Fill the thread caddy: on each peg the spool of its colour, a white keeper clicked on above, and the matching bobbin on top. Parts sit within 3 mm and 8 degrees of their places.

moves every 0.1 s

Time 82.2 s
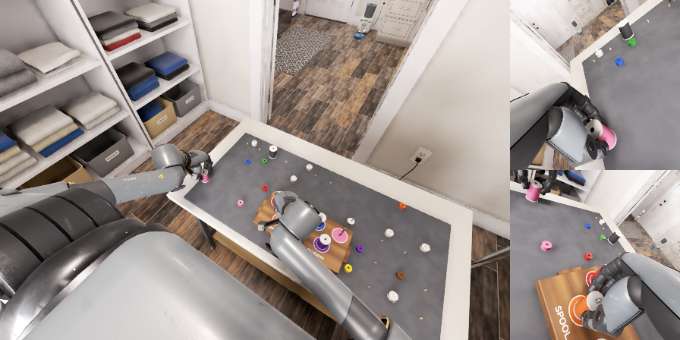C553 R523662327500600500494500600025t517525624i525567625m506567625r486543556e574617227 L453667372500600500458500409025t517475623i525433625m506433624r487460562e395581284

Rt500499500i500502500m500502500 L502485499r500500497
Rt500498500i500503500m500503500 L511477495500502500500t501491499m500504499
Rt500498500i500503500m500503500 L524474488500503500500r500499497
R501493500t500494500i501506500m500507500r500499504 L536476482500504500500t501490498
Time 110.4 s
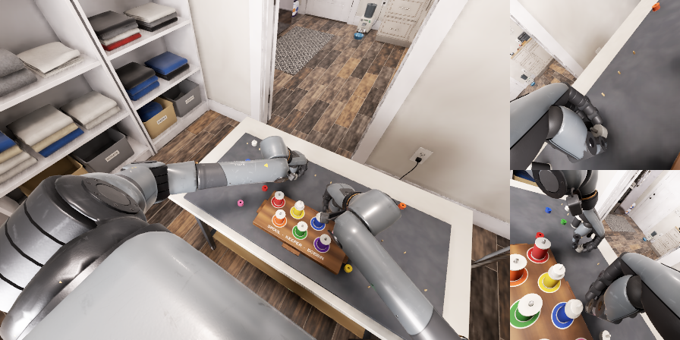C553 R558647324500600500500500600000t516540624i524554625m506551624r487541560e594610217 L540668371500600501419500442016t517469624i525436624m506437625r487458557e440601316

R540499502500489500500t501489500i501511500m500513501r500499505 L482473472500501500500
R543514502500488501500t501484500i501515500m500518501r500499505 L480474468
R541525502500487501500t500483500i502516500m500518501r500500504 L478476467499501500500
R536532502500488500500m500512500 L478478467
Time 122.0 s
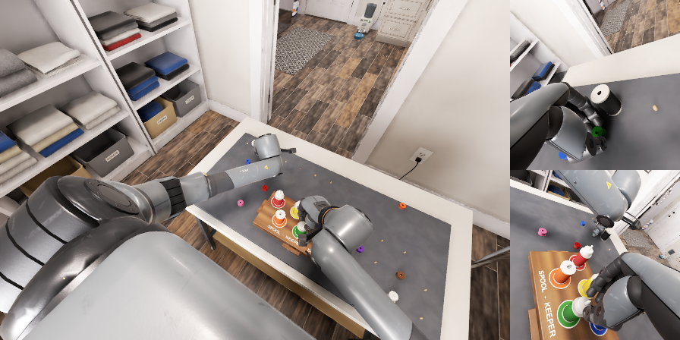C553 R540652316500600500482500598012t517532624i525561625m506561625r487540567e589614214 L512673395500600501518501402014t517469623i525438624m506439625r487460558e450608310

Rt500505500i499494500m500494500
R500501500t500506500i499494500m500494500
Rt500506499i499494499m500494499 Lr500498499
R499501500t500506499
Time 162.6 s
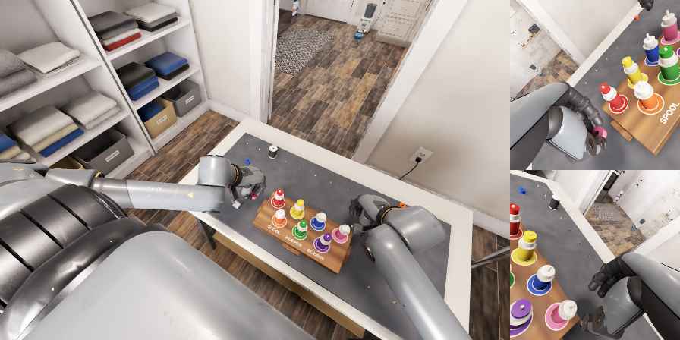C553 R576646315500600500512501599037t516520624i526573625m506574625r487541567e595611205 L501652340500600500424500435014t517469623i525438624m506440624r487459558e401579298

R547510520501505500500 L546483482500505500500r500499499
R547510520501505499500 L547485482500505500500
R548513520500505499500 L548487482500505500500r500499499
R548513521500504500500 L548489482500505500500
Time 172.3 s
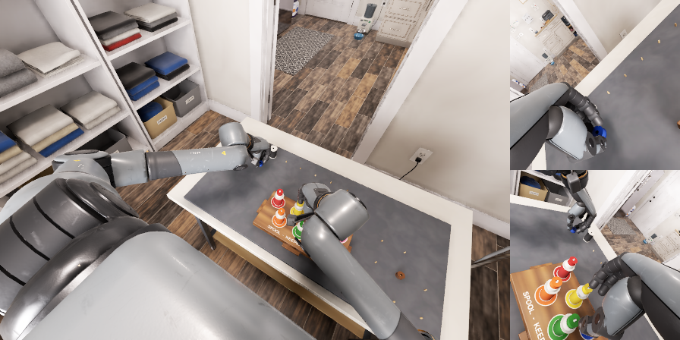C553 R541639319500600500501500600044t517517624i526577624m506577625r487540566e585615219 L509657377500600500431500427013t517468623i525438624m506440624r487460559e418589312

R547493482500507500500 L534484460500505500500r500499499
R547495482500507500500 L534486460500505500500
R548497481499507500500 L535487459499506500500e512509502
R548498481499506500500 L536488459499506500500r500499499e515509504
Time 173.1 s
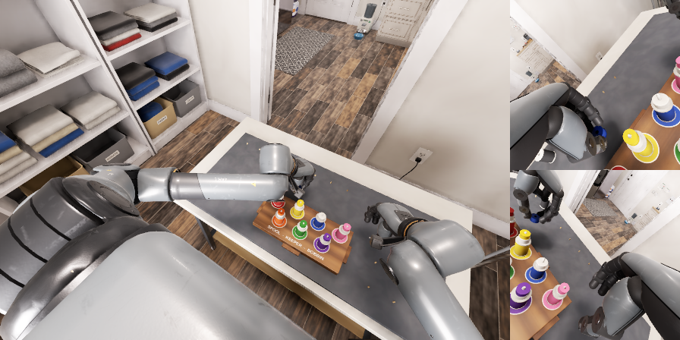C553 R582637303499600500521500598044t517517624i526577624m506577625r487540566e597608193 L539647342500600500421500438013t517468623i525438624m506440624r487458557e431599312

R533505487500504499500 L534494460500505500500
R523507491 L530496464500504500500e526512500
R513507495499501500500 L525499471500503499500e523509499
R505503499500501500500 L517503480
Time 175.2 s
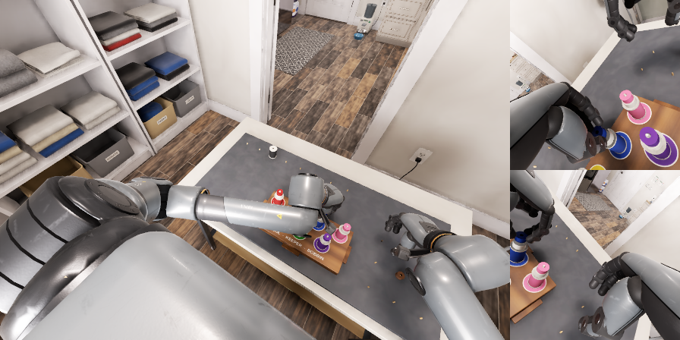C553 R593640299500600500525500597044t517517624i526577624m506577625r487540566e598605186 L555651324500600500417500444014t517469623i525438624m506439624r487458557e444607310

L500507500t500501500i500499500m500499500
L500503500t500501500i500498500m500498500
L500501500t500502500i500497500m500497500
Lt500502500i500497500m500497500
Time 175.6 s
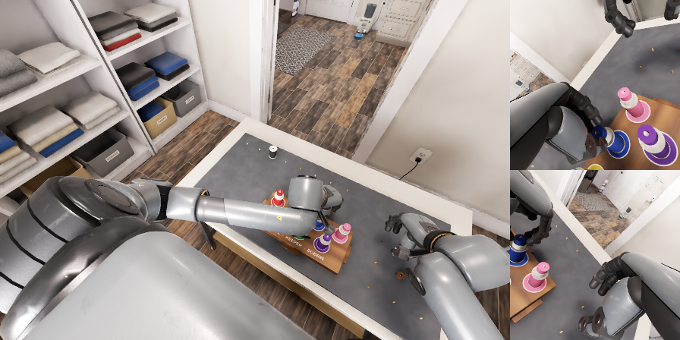C553 R593640299500600500525500597044t517517624i526577624m506577625r487540566e598605186 L555653324500600500417500444018t517471623i525435625m506437624r487458557e444608309

Lt500508500i501492500m500491500r500501503
Lt500508500m500491500r500501505
Lr500501505
L499494501t500502500r500501506
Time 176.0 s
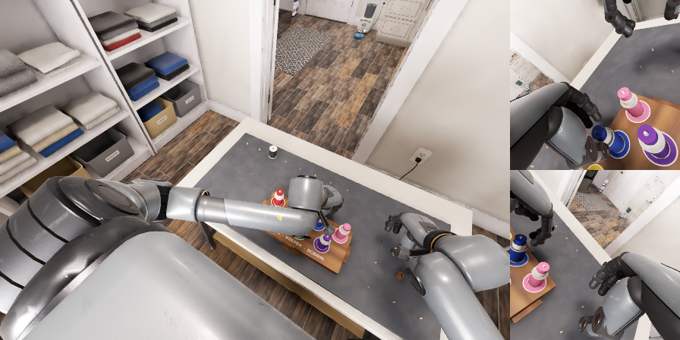C553 R593640299500600500525500597044t517517624i526577624m506577625r487540566e598605186 L555652324500600500417500444034t517479623i526428625m506428624r487459562e444608309

L497484502500499500500t500505500i500495500m500495500r500501505
L488478508500497500500m500495500
L473481518500495500500r500500502
L461485527500494500500e466483504
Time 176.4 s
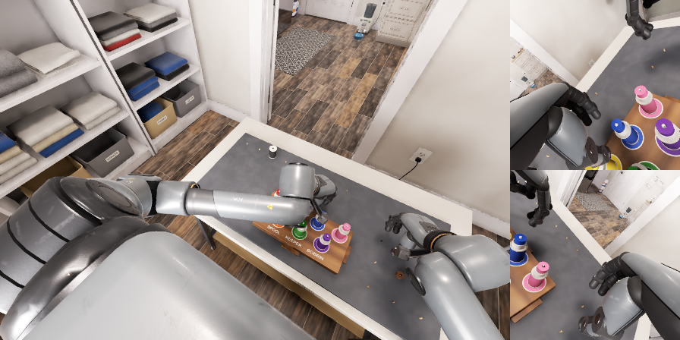C553 R593640299500600500525500597044t517517624i526577624m506577625r487540566e598605186 L546644329500600500420500440043t517483623i526423625m506423624r487460566e438605310

L456488530499493500500e462479502
L456490530499492500500
L456491530500491500500
L456492530500491501500
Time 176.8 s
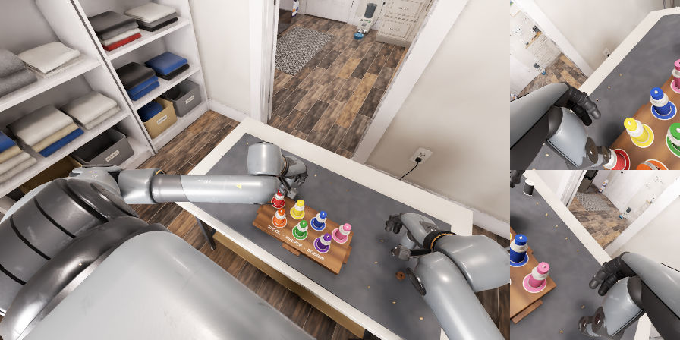C553 R593640299500600500525500597044t517517624i526577624m506577625r487540566e598605186 L527640342501600500428500430043t517483623i526423625m506423624r487460566e422596309

L455493530500491501500
L454494531500492500500
L455495531500492500500
L456497530501492501500
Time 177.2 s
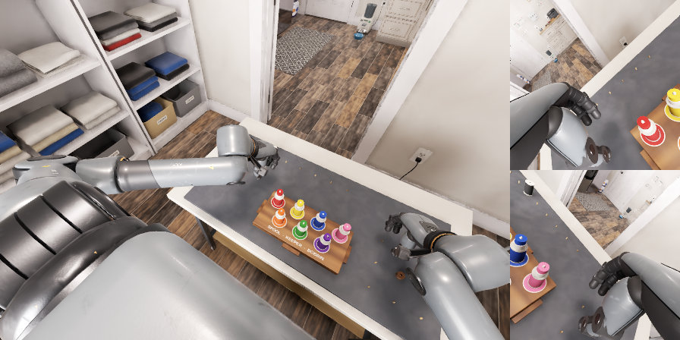C553 R593640299500600500525500597044t517517624i526577624m506577625r487540566e599605186 L510638354501600499436500423043t517483623i526423625m506423624r487460566e408584305

L461499526501494501500
L469502521500495500500e486479495
L478505515e492487497
L487505509500498501500
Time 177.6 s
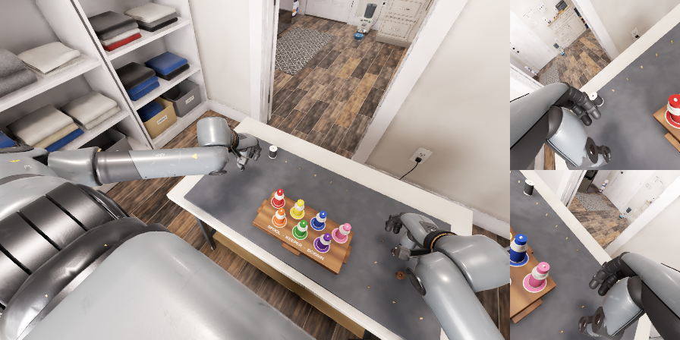C553 R593640299500600500525500597044t517517624i526577624m506577625r487540566e598605186 L496638363500600500442500419043t517483623i526423625m506423624r487460566e402576302

hold
hold
hold
hold
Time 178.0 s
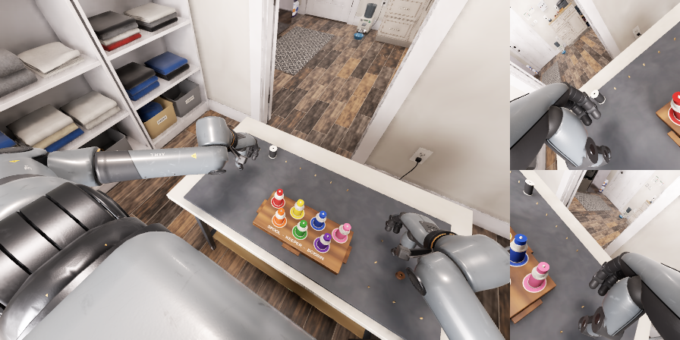C553 R593640299500600500525500597044t517517624i526577624m506577625r487540566e598605186 L495639364500600500443500418043t517483623i526423625m506423624r487460566e402576302

L500500500
hold
hold
hold
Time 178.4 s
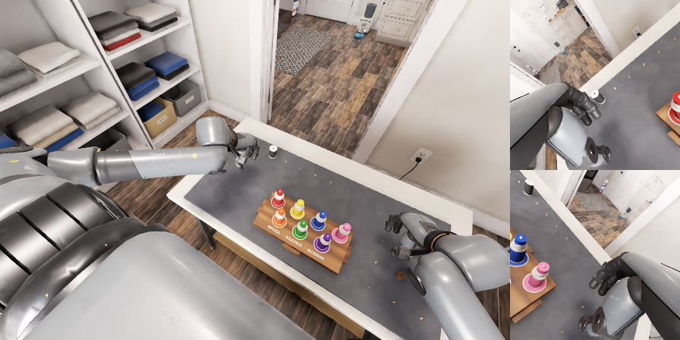C553 R593640299500600500525500597044t517517624i526577624m506577625r487540566e599605186 L495639364500600500443500418043t517483623i526423625m506423624r487460566e402576302

hold
hold
hold
hold
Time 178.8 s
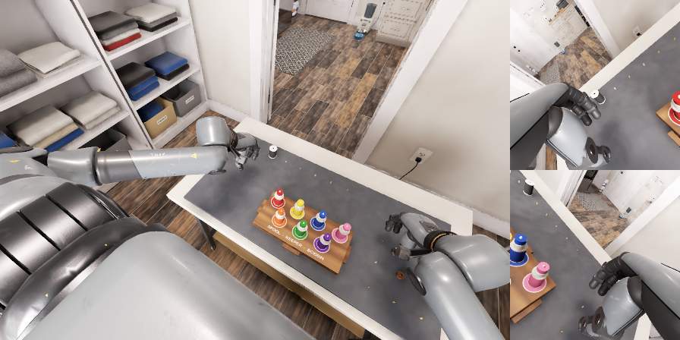C553 R593640299500600500525500597044t517517624i526577624m506577625r487540566e598605186 L495639364500600500443500418043t517483623i526423625m506423624r487460566e402576302

done
